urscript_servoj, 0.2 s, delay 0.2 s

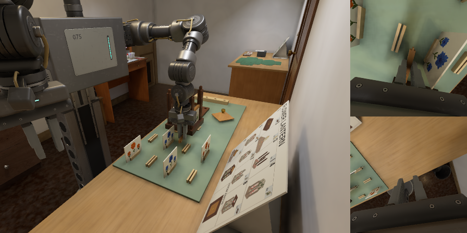R joints 131 47 -127 107 -78 24 -27, 491 -390 1086, 0 0 -100, -18 -98 0, 22. L joints 97 9 -125 97 -55 3 -80, 499 103 844, 0 0 -100, -97 -22 0, 11. Torso joints 745. Base. Camera 866 -509 1312, -49 74 -46, 84 55 -1
servoj([2.2940, 0.8280, -2.2245, 1.8594, -1.3544, 0.4202, -0.4710]) # right
rq_move(204) # right
servoj([1.7007, 0.1493, -2.1890, 1.6991, -0.9614, 0.0528, -1.3884]) # left
rq_move(230) # left
set_torso([0.745])
set_base([0.000, 0.000, 0.0000])

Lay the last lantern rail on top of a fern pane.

servoj([1.8877, 0.1924, -2.0888, 1.8026, -1.0622, 0.2024, -1.3329]) # left
rq_move(255) # left
set_base([0.000, 0.000, -0.0002])
